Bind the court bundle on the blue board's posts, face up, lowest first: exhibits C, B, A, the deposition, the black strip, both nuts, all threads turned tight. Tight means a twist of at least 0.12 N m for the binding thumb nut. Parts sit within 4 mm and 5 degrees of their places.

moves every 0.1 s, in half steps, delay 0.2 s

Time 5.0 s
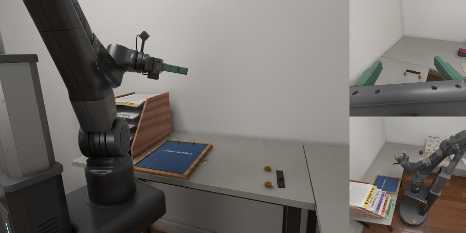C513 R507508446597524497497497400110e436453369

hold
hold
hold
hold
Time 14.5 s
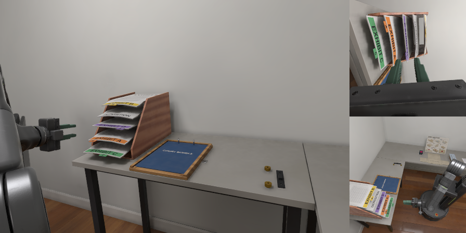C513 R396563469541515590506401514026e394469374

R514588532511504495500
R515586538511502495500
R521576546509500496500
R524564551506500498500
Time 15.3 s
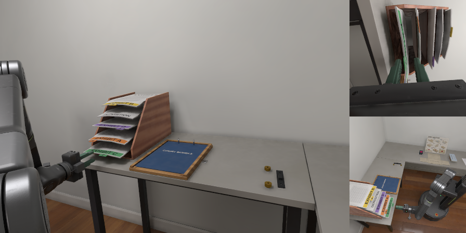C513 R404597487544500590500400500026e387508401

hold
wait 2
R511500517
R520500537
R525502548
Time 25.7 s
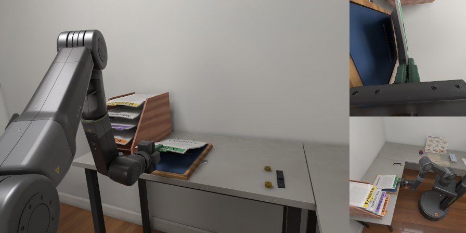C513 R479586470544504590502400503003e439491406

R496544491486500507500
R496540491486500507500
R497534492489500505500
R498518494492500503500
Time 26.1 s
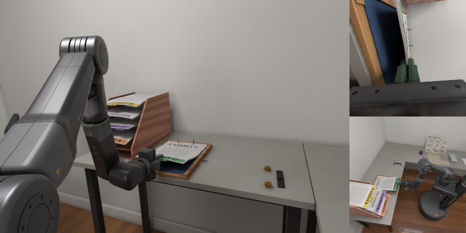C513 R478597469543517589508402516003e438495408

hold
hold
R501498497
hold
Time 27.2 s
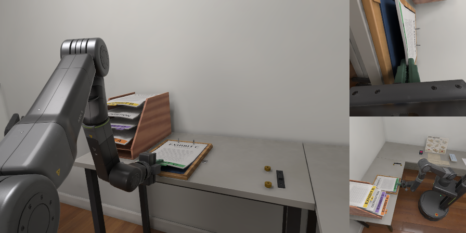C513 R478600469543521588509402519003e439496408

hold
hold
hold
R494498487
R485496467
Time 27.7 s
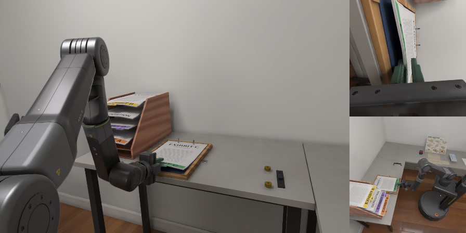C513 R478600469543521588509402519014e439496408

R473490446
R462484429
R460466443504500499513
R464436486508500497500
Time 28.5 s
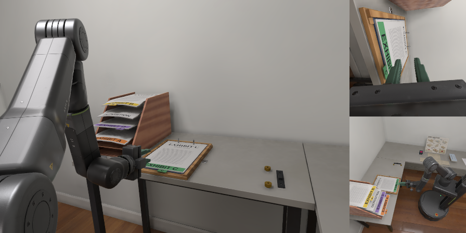C513 R466583460543515589507401513027e428481398

R477410552507500496500
R477408552509500496500
R475412553509500496500
R469418554509500496500
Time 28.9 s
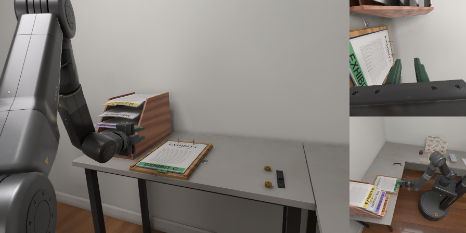C513 R461563472544508590503400507027e426470388

R458426559508500497500
R448438563505500497500
R438454565505500497500
R431470565
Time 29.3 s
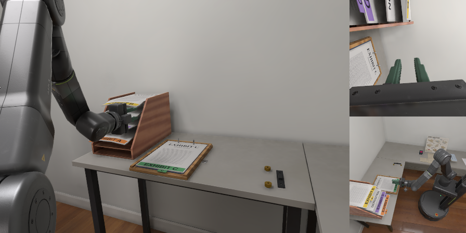C513 R452547486544502590501400502027e423466383

R425484564502498499500
R424494563
R421504562
R418506561
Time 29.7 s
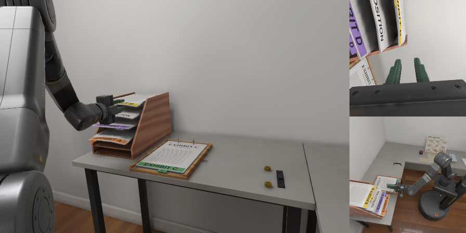C513 R436543500544500590500400500027e416471387

R431506565
R455508573
R483510569
R504508553
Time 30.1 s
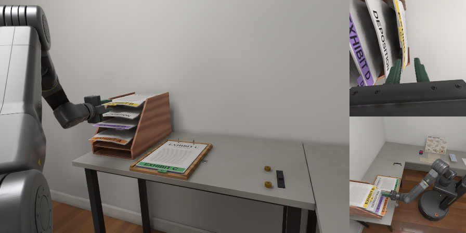C513 R421545516544500590500400500027e410481395

R510504529
R507500510
hold
hold
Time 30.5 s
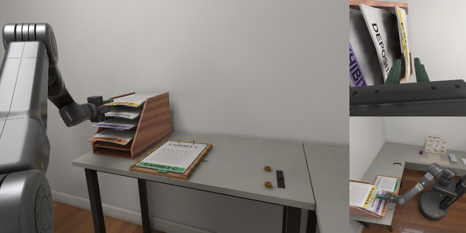C513 R422547524544500590500400501027e411487399

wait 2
R510498515
R519500536
R527502547
R527502547
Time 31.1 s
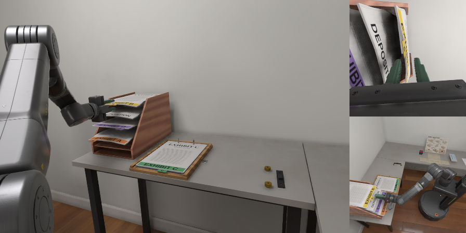C513 R423547527544500590500400500027e411488400

R521500539
R517500529
R509500513
R501498502
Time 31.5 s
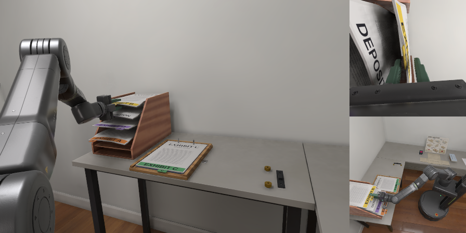C513 R428548537544500590500400500027e414495405

hold
R501496497501500502473
hold
hold
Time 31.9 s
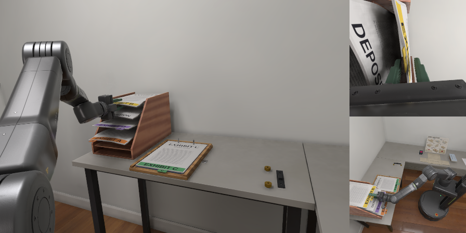C513 R429548538544500590500400500027e415496406

hold
hold
hold
hold
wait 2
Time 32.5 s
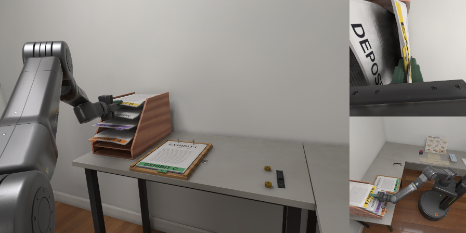C513 R429548538544500590500400500004e415496406

hold
R491494479500500500500
R482486462
R471476442
R468468430
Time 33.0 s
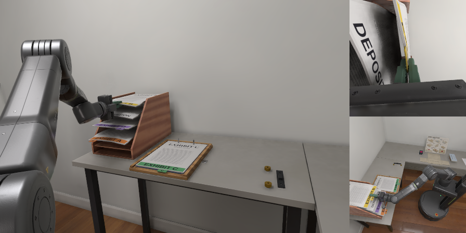C513 R428548536544500590500400500004e415495406

R467448426
R467430428
R469418434
R471414438
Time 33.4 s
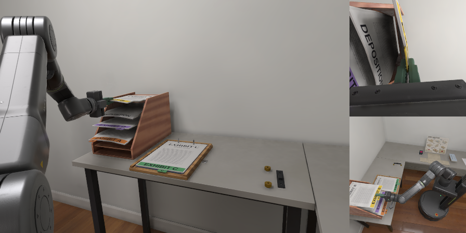C513 R420537520544501590500400500004e411479393

R476408446
R478402452
R481400457
R480400456
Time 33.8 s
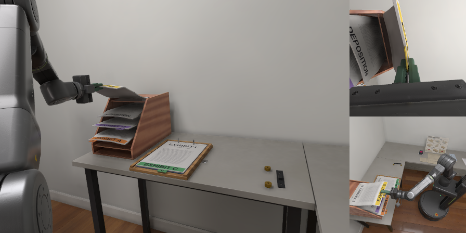C513 R415521509544501590500400501004e411468383

R477408448
R476416439
R491432429
R517448424
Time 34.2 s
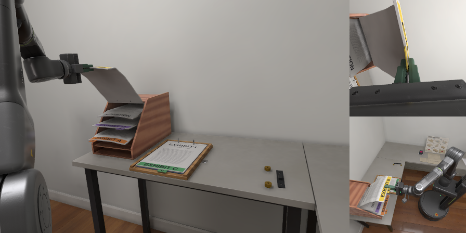C513 R409498497544501590500400501004e414455365

R556472432
R583492445
R596504453
R599506454
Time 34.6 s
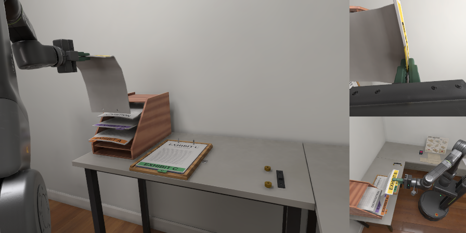C513 R416492484543501590500400501004e419448353

R598508452
R596510453
R596518460
R596528467
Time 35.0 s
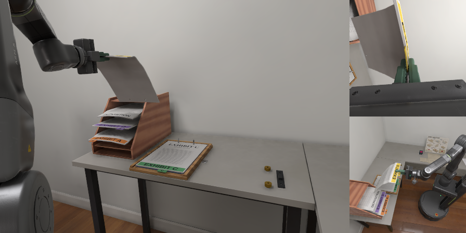C513 R440494473543501590500400501004e429443341

R594542479
R590554488
R584564500
R577568507
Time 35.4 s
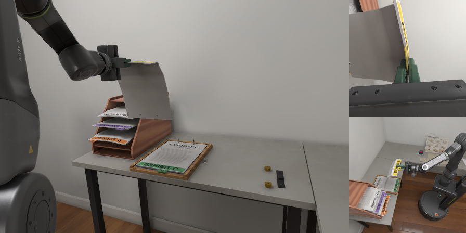C513 R458502468543501590501400501004e432443340

R573570519
R571566535
R565560551
R559552564
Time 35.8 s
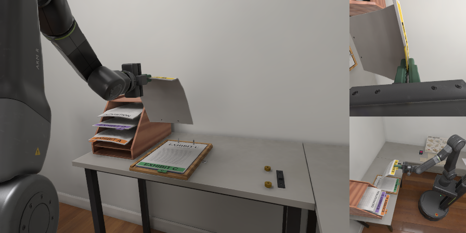C513 R477519473543501590501400501004e437449358

R551542574
R544534577
R536528569
R530522559
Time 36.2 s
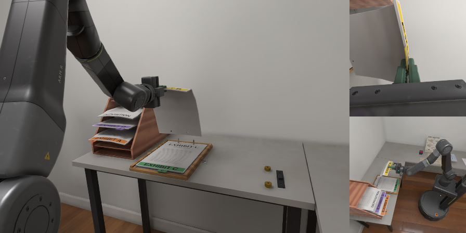C513 R487529487543501590501400501003e441457372

R520514542
R513508527
R506500513
hold
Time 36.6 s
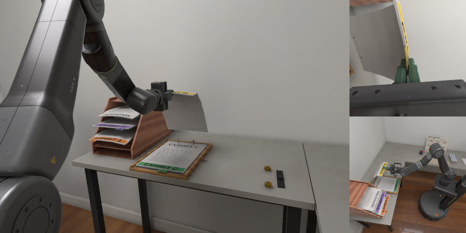C513 R494534500544501590500400501003e446467385

hold
hold
hold
R501496497503500498500
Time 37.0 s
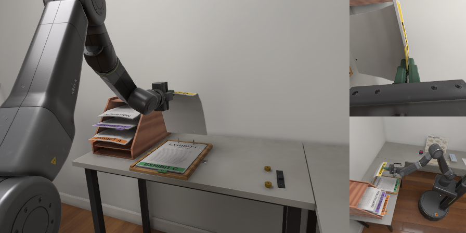C513 R494534500544501590500400501003e446467385

R499508496
R497528492
R495546489
R492554484
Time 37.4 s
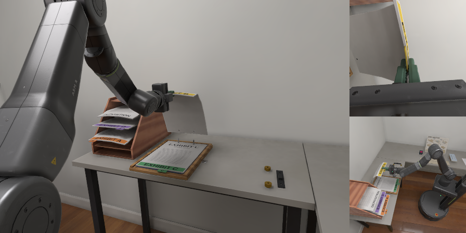C513 R494537500544500590500400500003e446469387

R486550471
R479542454
R475538444
R475540444
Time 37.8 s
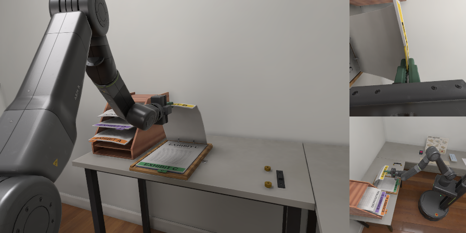C513 R491549494543500590500400500003e445472390

R477544451
R479550454
R480554456
R482556459
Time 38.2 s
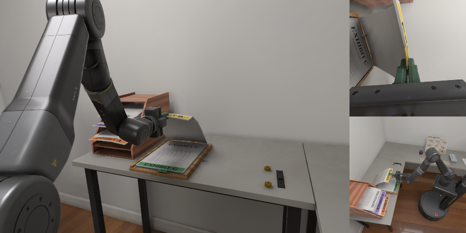C513 R485559483543500590500400500003e442475393

R484556465
R486556468
R488554472
R489546476
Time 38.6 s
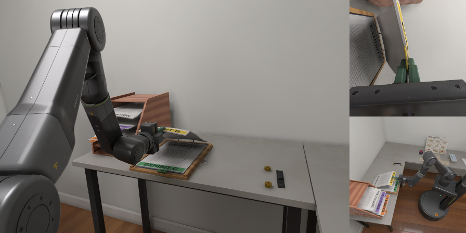C513 R482570476544500590500400500003e441480398

R492534481500500500500
R494522484
R497512488
R495510489
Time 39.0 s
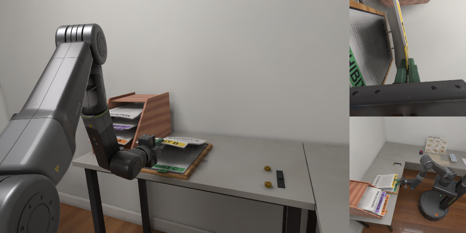C513 R480580472543500590500400500003e439489404

R497514492498500501500
R501522497495500503500
R501530497492500506500
R499538496489500505500
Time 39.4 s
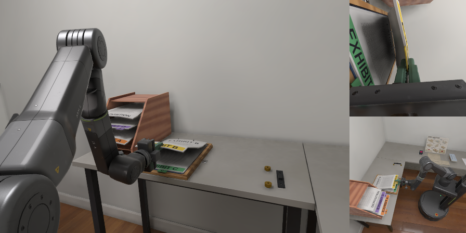C513 R479583471543502590501400502003e439491405

R497540492487500506500
R496542491486500507500
R496538491486500507500
R497534492487500506500
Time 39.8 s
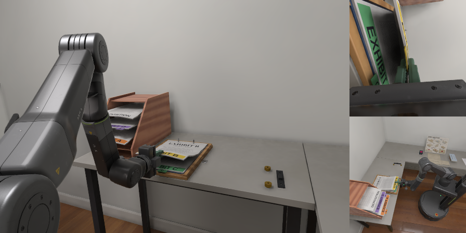C513 R479593470543513589506401512003e439494407

R498524494492500503500
R498512497497500502500
hold
hold
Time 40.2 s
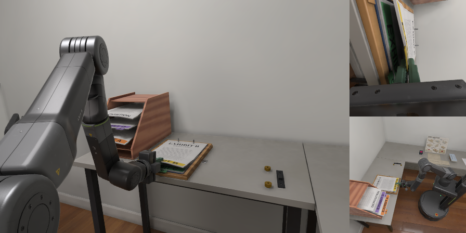C513 R478599469543521588509402519003e438495408

hold
R501498497500500500510
hold
hold
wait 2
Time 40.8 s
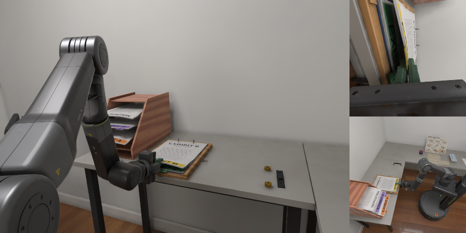C513 R478599469543521588509402519005e438495408

hold
R496496486
R484494465
R470490443
R457486425502500499500
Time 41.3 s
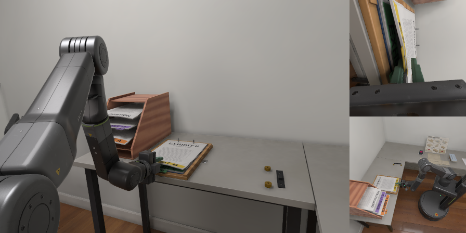C513 R477599467543521588509402519014e437494407

R441474436507500496513
R423458467513500494500
R411448497516500494500
R408444513517500493500
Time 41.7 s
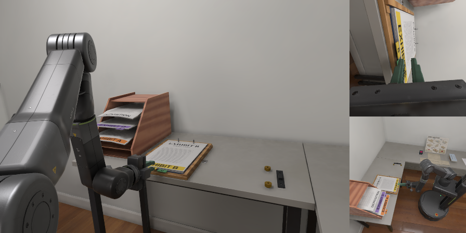C513 R466595454543518589507402516013e425491405

R410446526516500492500
R409456536514500493500
R407470545511500495500
R408484554
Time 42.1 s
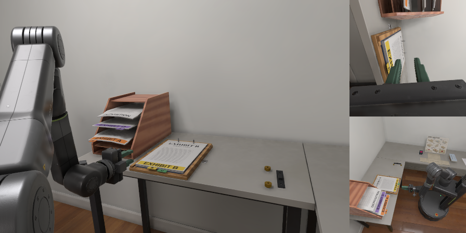C513 R446584458544505590502400504027e408487399

R413494560503500498500
R415500564
R416504565
R416504565
